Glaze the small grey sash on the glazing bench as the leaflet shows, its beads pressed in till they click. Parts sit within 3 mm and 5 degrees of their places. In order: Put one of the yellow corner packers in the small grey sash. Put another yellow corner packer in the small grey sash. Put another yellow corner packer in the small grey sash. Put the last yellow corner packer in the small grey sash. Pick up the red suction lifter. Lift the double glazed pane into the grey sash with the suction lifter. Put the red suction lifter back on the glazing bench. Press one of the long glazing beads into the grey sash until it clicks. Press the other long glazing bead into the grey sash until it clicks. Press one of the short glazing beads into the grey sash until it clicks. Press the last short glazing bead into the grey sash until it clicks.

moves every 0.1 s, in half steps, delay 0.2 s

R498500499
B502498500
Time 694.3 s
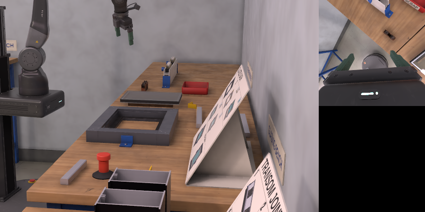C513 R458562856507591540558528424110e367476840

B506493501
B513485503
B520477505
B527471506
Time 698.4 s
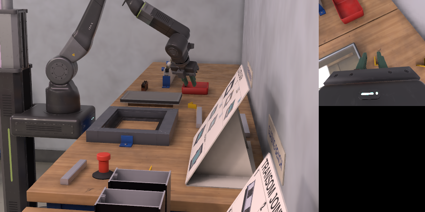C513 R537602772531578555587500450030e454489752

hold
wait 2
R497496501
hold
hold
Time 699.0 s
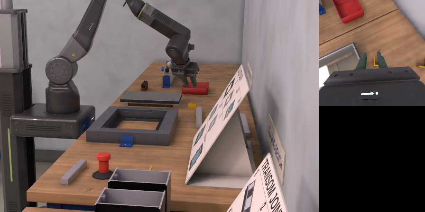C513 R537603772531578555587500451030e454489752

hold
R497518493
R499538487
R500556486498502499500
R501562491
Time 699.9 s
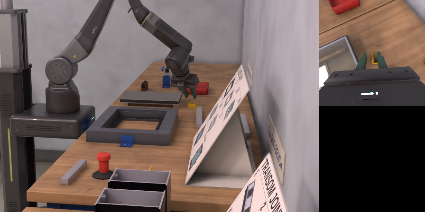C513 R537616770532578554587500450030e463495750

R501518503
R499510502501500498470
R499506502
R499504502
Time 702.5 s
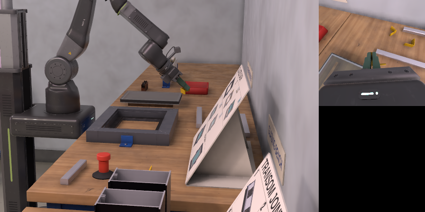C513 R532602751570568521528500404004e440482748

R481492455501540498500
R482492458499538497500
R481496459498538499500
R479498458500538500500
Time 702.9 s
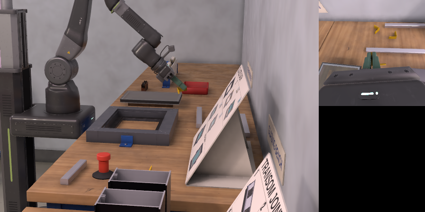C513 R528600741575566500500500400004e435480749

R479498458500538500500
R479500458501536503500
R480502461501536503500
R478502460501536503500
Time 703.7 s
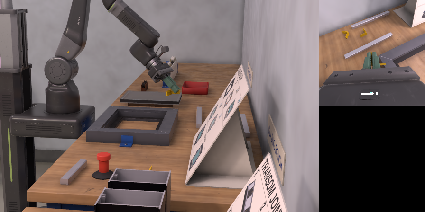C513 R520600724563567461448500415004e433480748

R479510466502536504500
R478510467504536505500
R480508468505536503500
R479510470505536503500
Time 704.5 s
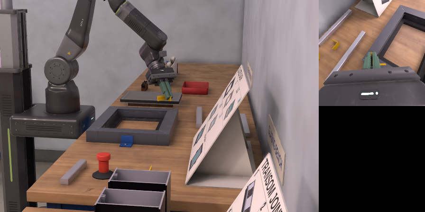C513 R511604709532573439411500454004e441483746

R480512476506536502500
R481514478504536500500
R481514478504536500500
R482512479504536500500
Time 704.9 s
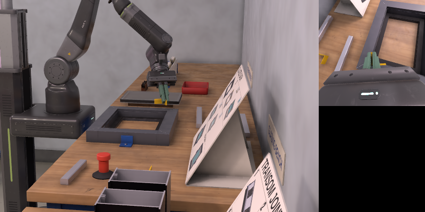C513 R507607704513575436402500480004e446485743

R483510482503532499500
R487510487502524501500
R493504493500514500500
hold
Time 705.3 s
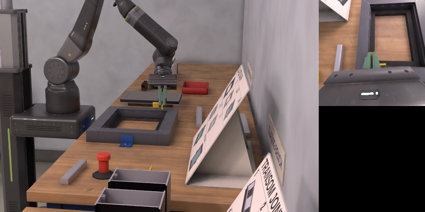C513 R504610699496577437400500506004e451488740

hold
R496512502503500499500
R495524504
R495532504
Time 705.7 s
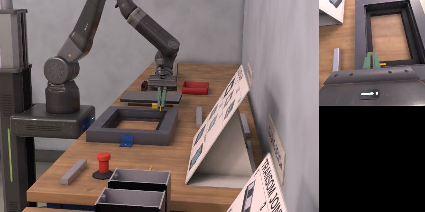C513 R503610698492577437401500512004e452489739

R497532505
R498530503
R499522502500500500510
R498512503500500500506
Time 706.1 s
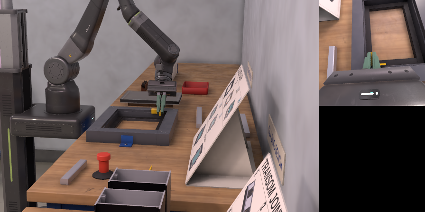C513 R503617699492578438401500513004e456492738

R498504503
hold
hold
hold
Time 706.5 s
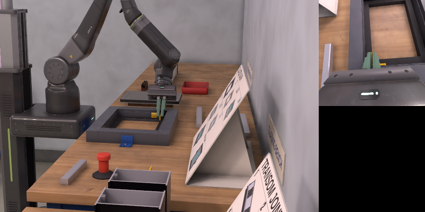C513 R503620700492578438401500512014e459493737

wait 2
R499486502
R499472502
R496466502
R493470503
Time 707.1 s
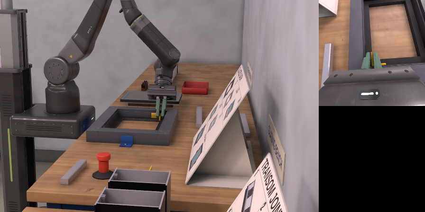C513 R503619700492578438401500512010e458493738

R485480502
R476492504
R473506505
R478516505
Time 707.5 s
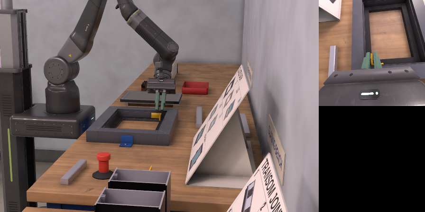C513 R501613700492578438401500512010e453489739

R488526504
R497530505
R507522504
R515512502
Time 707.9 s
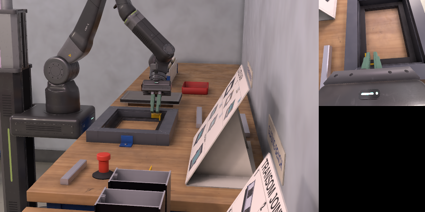C513 R497617701492578438401500512010e453490739

R518504502
R518500502
R516498501
R512498500
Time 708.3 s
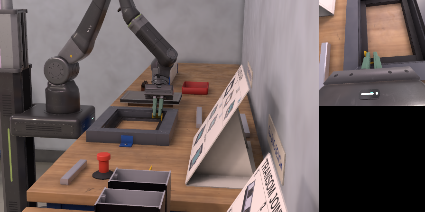C513 R500620701492578438401500513010e458492738

R506498502
R502498501
hold
hold
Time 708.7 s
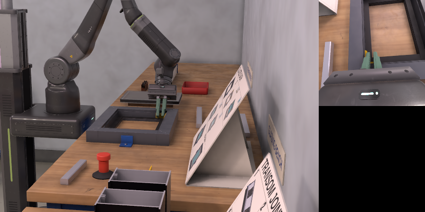C513 R503620701492578438401500512009e459493738

R491498499
R485494498
R485478498
R491458499
R502442501497490501500
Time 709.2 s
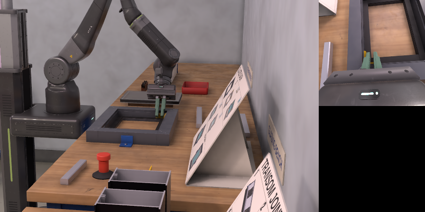C513 R502620701492578438401500512010e458493738

R513438499493480500521
R522454499490472501500
R531476500488466500500
R535488501487464499500
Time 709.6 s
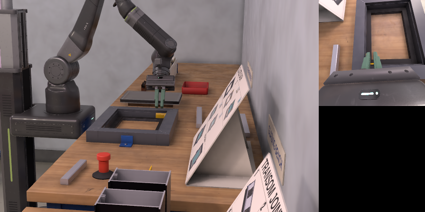C513 R502609701497577436400500505010e449487741

R535490501488464497500
R537490502488462497500
R537492502486462496500
R540492504487462494500
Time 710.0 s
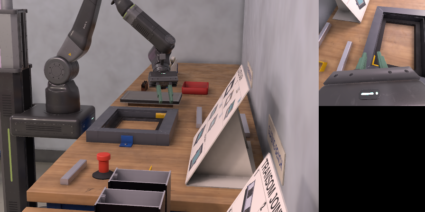C513 R509605701515571431402500480031e447486743

R542492505490462494500
R542492505492462495500
R543492506492462495500
R548492507492462495500
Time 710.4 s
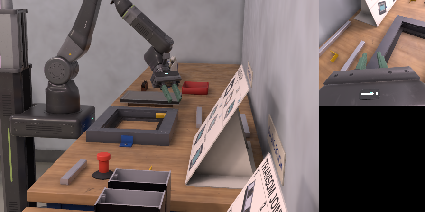C513 R518604701537564432412500453031e447486745

R550494508493462496500
R550496508496462495500
R551496509498462496500
R552498512499460497500
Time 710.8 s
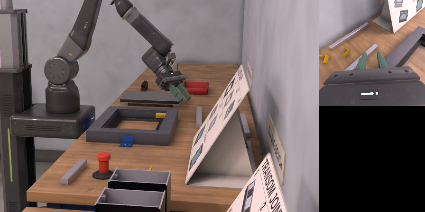C513 R530603703559558444431500428031e449487744

R554500513500460500500
R556502512502462501500
R559504511502462504500
R559508511502462508500
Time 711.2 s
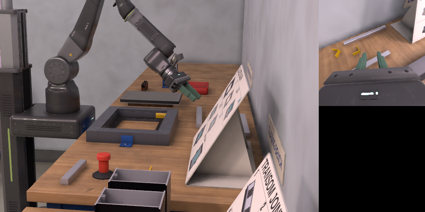C513 R540603705572557460452500412031e451488743

R559508511504464512500
R554510513505470515500
R550510510502476515500
R546512510501482517500
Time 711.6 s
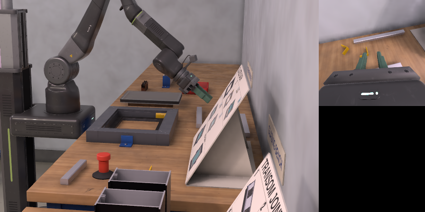C513 R553605708576562483477500403031e457492740

R541512507503486518500
R528508504500492514500
R518506502499496509500
hold
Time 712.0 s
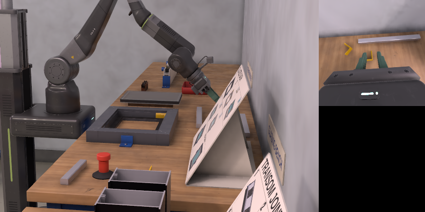C513 R563608709569572495492501400031e465497739

hold
R498498499500500500500
hold
hold
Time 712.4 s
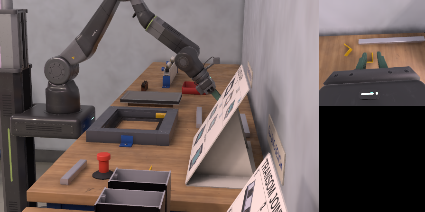C513 R566609710566575496493500400031e467499739

R502512501
R505528503
R510542504501500498500
R511546502
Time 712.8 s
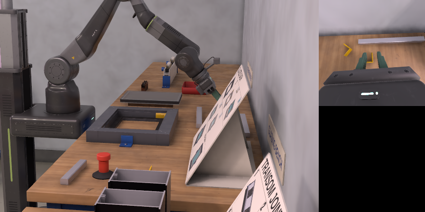C513 R566610709566575496493500400031e467499739

R508540498
R506530499
R502520501
R502514501498500499470
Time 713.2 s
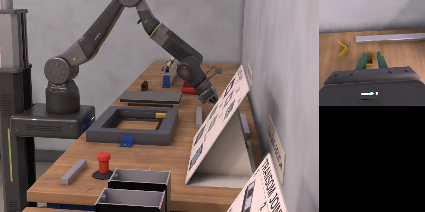C513 R568619710566575496493501400031e473505738

R502506501
hold
R497500501
hold
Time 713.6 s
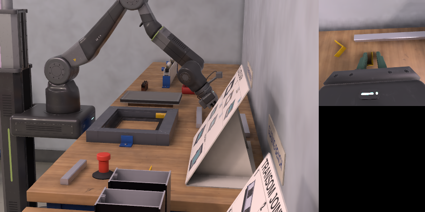C513 R569623710566575496493500400006e476507738

hold
hold
hold
R497476501500500500500
R488454500
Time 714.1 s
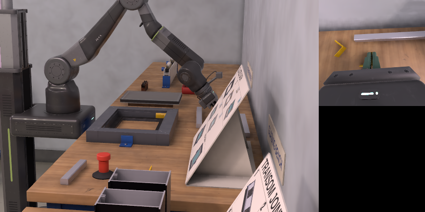C513 R569623710566575496493500400004e475507738

R461440499500504493500
R430444498499510487500
R408456496497518486500
R401474496499522487500
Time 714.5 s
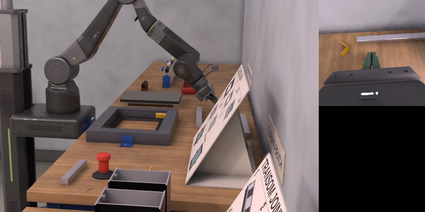C513 R564614709569572494491500400004e470502738

R412484497498522489500e449464506
R428490494498520492500e456472498
R438492494499520494500
R432490495500524496500
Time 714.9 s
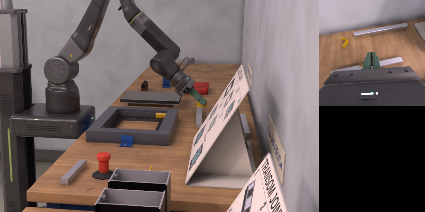C513 R545608709573566482476500403004e456491741

R418484495499530494500
R405484492498536496500
R404486491497538498500
R407488493498538499500
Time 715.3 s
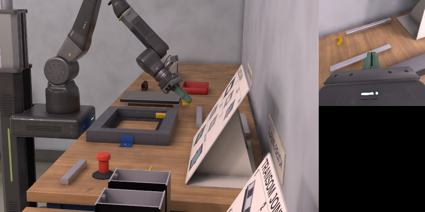C513 R529605707571563467457501410004e447486743

R411492495500538500500
R414494493502538501500
R417496493502538504500
R421500495504538505500
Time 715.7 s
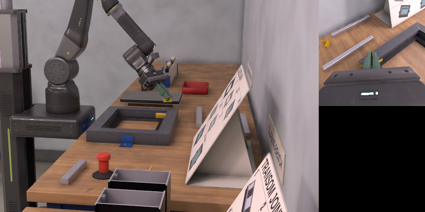C513 R510603706559562448434500425004e437481746

R424504497505538503500
R428504497505538503500
R433506498507538504500
R437508498507538504500
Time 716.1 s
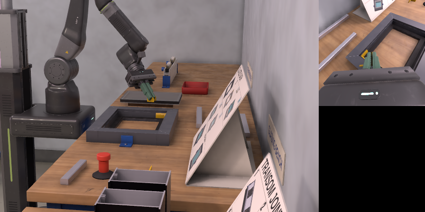C513 R493603704541565436416500446004e430479747

R440512498508538503500
R443514497508538503500
R446514499508538503500
R448514500508538503500
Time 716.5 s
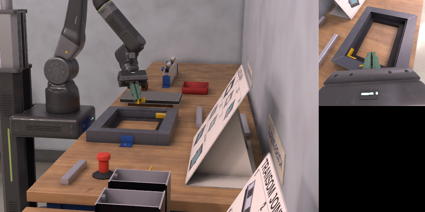C513 R480605704521569431404501472004e428478747

R452514501509538501500
R458514499507536500500
R467512500504530500500
R476508501503522499500
